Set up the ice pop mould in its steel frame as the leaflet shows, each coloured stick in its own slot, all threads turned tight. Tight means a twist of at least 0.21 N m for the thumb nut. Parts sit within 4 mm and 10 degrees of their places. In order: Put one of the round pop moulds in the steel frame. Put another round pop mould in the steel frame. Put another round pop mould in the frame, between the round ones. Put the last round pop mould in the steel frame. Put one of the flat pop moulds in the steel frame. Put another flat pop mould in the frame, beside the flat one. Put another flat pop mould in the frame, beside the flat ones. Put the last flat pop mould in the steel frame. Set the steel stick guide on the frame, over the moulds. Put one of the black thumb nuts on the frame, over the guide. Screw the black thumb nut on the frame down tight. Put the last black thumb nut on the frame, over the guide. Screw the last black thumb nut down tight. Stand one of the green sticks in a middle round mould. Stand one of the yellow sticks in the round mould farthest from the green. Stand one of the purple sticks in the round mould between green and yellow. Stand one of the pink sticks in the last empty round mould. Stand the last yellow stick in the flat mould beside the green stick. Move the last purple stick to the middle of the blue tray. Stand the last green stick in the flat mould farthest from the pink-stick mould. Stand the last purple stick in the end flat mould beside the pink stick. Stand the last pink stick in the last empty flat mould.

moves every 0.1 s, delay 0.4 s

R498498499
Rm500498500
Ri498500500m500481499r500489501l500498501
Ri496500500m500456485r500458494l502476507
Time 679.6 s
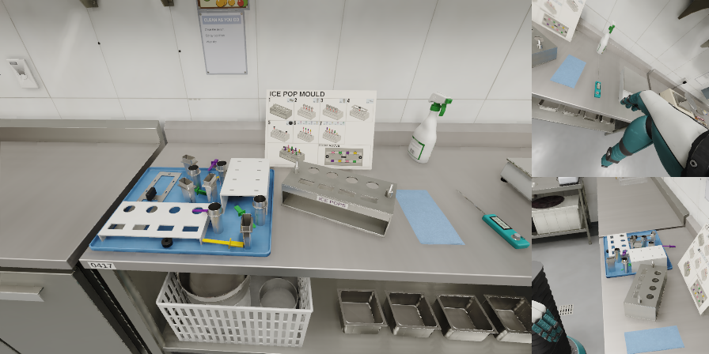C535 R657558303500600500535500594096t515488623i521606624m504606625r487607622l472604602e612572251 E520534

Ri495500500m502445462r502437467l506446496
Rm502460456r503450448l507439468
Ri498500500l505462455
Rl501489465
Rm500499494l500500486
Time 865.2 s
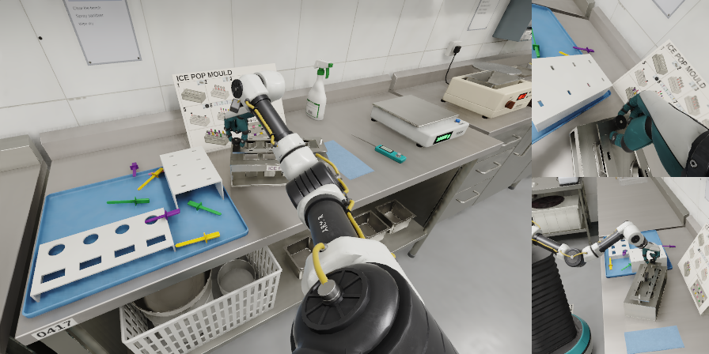C539 R480605429500600500423500564019t515526624i515575626m507544574r490540566l479539559e526582344 E443538

R490498489i500503501
R492498487t505503500
R490498488t507505500
R488499489t508507499i500501500
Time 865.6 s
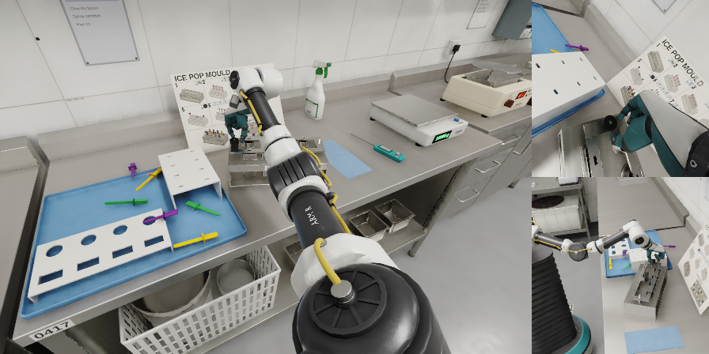C539 R476605435500600500423500564017t513523625i515565624m507544574r490540566l479539559e513578345 E443538

R495499487t508509499
R511499482t506511499
R520498485t501505499
R516498495t498499500
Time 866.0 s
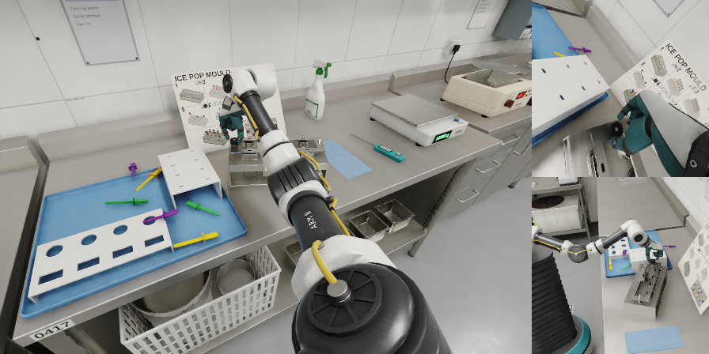C539 R473605431500600500423500564023t512518625i515568625m507544574r490540566l479539559e514582344 E443538

R509498505t497497500
R508498509t497497501
R511498509i499495499
R514499508i499493499
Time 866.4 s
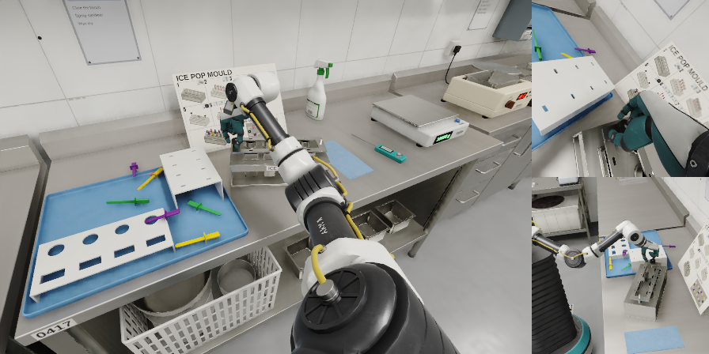C539 R477605426500600500423500564014t518528624i515571626m507544574r490540566l479539559e527585343 E443538

R508498510i499491499
R493498515i500489499
R481497511i501491499
R482497499i500499500
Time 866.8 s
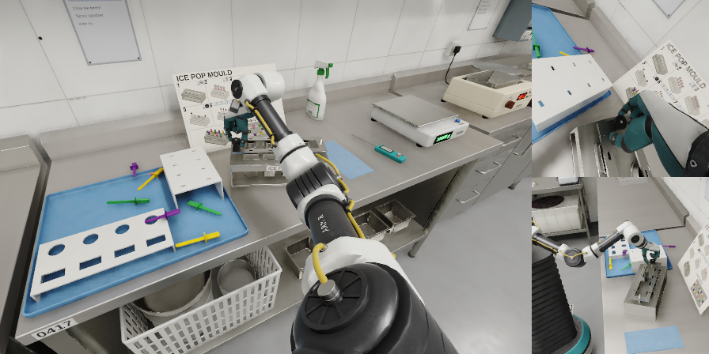C539 R480605429500600500423500564020t515525625i515575626m507544574r490540566l479539559e526582344 E443538

R490498490i500503500
R493499487t504504499
R491498487t507506499
R488498489t508507499
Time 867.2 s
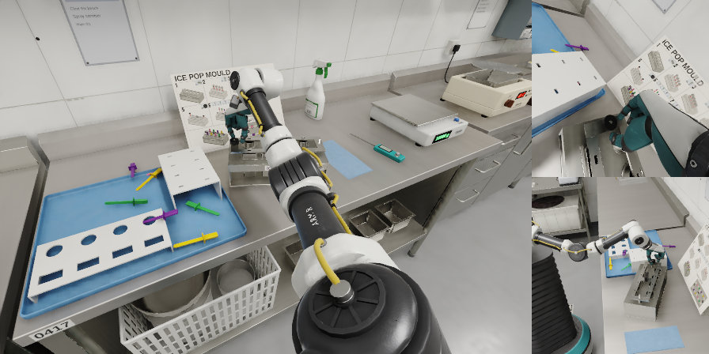C539 R476605435500600500423500564017t513522625i515565625m507544574r490540566l479539559e513578345 E443538

R493498488t508509499i500501500
R509499483t505510499
R519499484t502507499
R517498494t498500500
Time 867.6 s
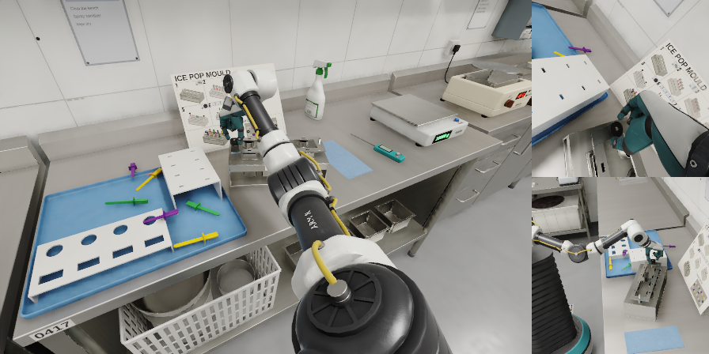C539 R474605431500600500423500564022t511519625i515568625m507544574r490540566l479539559e515582344 E443538

R510497504t497497500
R508498509
R510498509i499495500
R514498507i499493499
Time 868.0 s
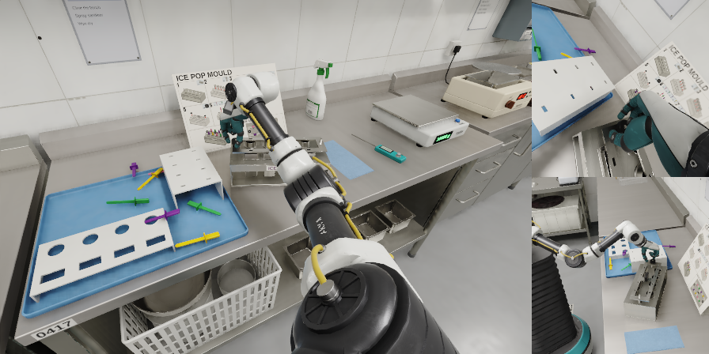C539 R477606426500600501423500564014t518528624i515570625m507544574r490540566l479539559e527585343 E443538

R509498509i499491499
R494499515i500489499
R481498512i501490499
R481497500i500499500
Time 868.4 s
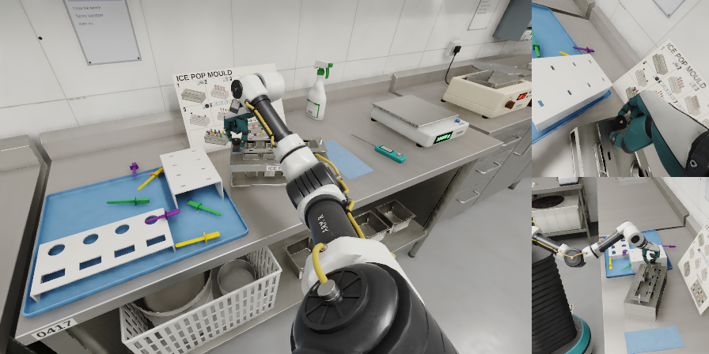C539 R480605429500600500423500564020t516525624i515575626m507544574r490540566l479539559e526582344 E443538

R489498491t500500501i500503500
R493498487
R491498487t506505500
R488499488t507507500
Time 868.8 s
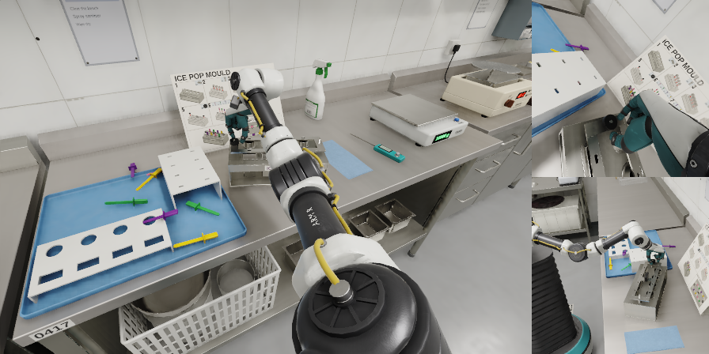C539 R476606435500600500423500564017t514523624i515565625m507544574r490540566l479539559e513578345 E443538

R492499487t508509499
R507499483t506511499
R519499484
R517498493t498500500
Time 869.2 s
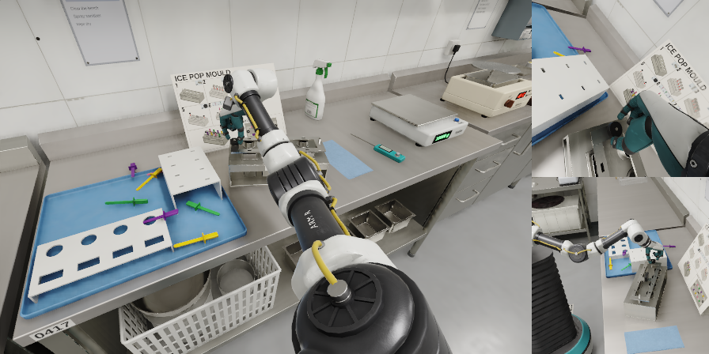C539 R473605431500600500423500564023t511518625i515568625m507544574r490540566l479539559e515582344 E443538

R511498503t497497500
R509498509
R511498509t499498500
R513498508i499493499
